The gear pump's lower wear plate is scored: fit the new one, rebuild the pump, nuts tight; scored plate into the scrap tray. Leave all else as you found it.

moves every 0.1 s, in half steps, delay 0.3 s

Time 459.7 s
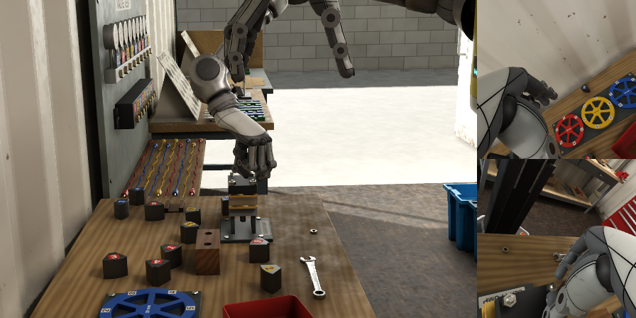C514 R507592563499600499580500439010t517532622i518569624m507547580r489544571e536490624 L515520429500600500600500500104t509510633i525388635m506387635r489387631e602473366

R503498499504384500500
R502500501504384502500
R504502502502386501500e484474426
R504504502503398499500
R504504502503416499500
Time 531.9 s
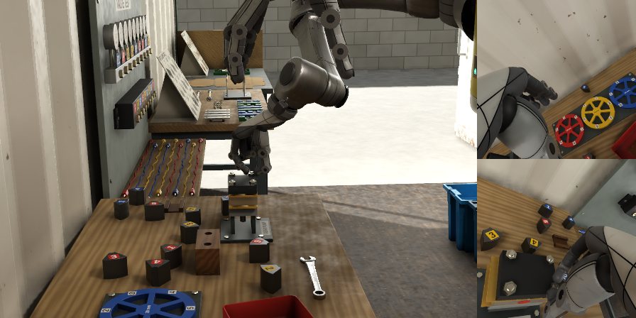C514 R508593578500600500414500550003t517537623i519564624m507548567r488547560e548499640 L515520429500600500600500500104t509510633i525388635m506387635r489387631e602473366

Rm499500506r500499506
R502488501t500497500i500504500m499500506r500500504
R501470503t499494500i499507500m500499504
R503450523t499491500i499509500m500500502
R504438552m500500501e552446542
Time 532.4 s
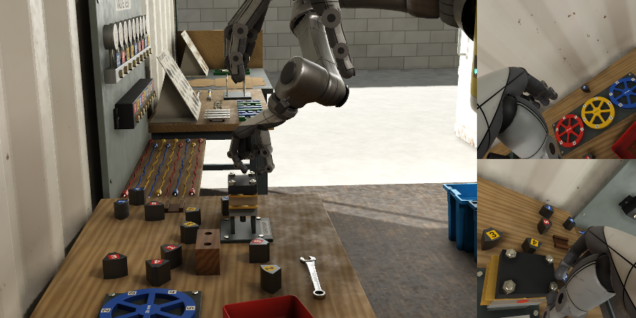C514 R508593578500600500413500550010t517532622i518569624m507547577r489543570e548499641 L515520429500600500600500500104t509510633i525388635m506387635r489387631e602473366

R507430575e575436554
R507426586
R506428587
R505430585
R504442571
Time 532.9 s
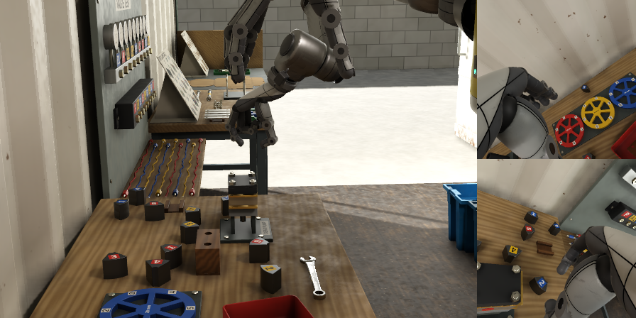C514 R508576591500600500413500550024t515523622i517579624m507547580r489544571e564485652 L515520429500600500600500500104t509510633i525388635m506387635r489387631e602473366

R502456551
R503474529500500500500
hold
hold
hold
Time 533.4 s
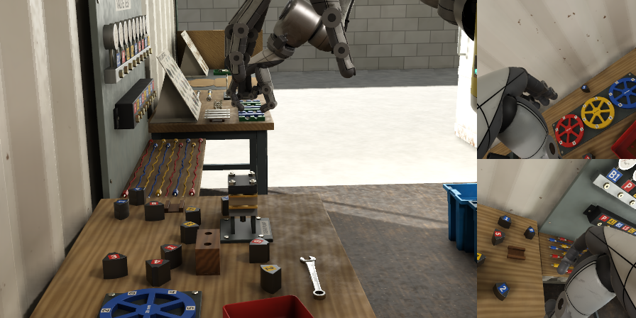C514 R509563607500600499413500549024t515523622i517579624m507547580r489544571e583478660 L515520429500600500600500500104t509510633i525388635m506387635r489387631e602473366

hold
hold
hold
hold
hold
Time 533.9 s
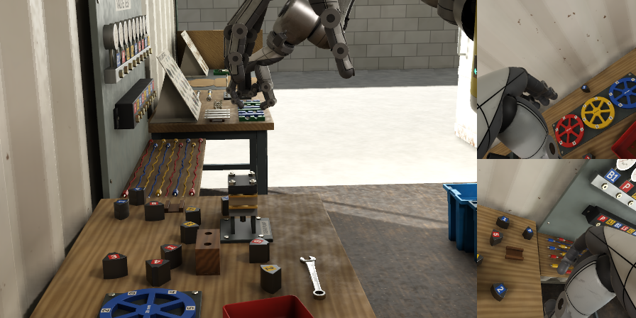C514 R509563608500600500413500549024t515523622i517579624m507547580r489544571e584478660 L515520429500600500600500500104t509510633i525388635m506387635r489387631e602473366

hold
hold
hold
hold
hold
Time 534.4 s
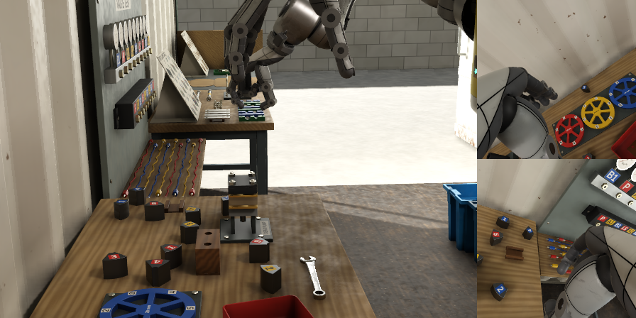C514 R509563608500600500413500549024t515523622i517579624m507547580r489544571e584478660 L515520429500600500600500500104t509510633i525388635m506387635r489387631e602473366

done
